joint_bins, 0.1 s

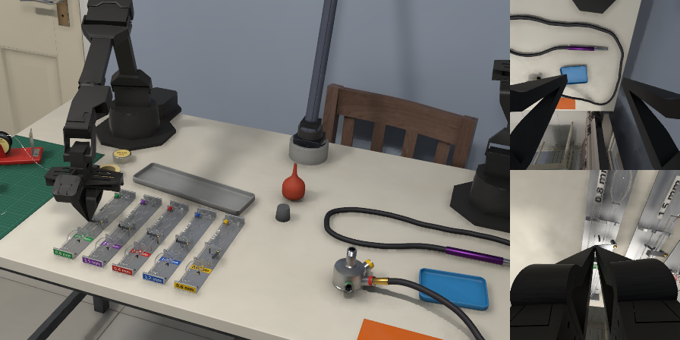R joints 18 28 87 0 65 4, 503 -329 31, 0 0 -100, -24 97 0, 1. L joints 3 -18 90 -4 110 3, 301 473 321, -3 7 -100, -3 100 7, 66. Camera 1476 369 807, -82 -29 -49, -35 94 4

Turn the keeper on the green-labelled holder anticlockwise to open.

129 130 124 128 129 97 0 128 128 128 128 128 128 255
